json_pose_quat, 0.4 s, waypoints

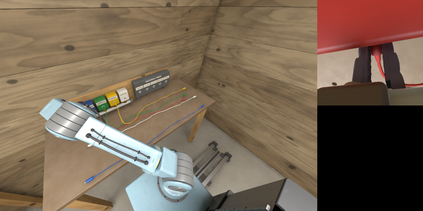R 689 310 112, 42 -1 -91, -1 -100 1, 13. Base. Camera 6 136 665, 58 -43 -69, -60 -80 0
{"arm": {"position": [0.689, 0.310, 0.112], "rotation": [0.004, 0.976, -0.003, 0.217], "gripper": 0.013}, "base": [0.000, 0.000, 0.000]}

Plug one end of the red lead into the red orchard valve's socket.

{"arm": {"position": [0.688, 0.311, 0.112], "rotation": [0.000, 0.976, -0.002, 0.216], "gripper": 0.027}}
